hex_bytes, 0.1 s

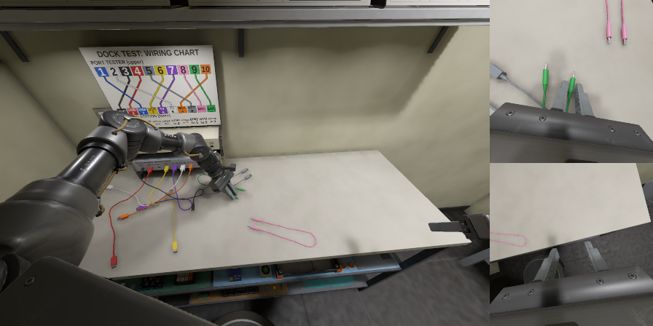R 504 412 207, -2 90 43, 100 -1 6, 50. L -52 640 470, 49 84 -25, -45 0 -89, 15. Base. Camera 656, 0 69 73, 100 0 0

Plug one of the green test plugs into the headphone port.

8008008008008008008B5800800800800800800FFF800800800
